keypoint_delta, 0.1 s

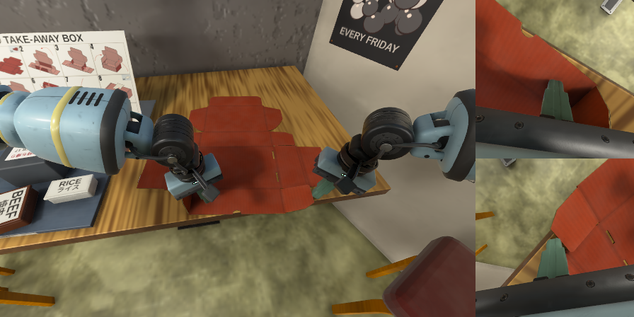R 202 423 243, -25 97 0, -89 -23 41, 0. L -79 439 238, 15 99 1, -89 14 -43, 0. Base. Head 0 50. Camera 454, 0 77 64, 100 0 0

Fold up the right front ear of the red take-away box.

R513500501463490500464484500 L500507500502500498502500498 B500500500
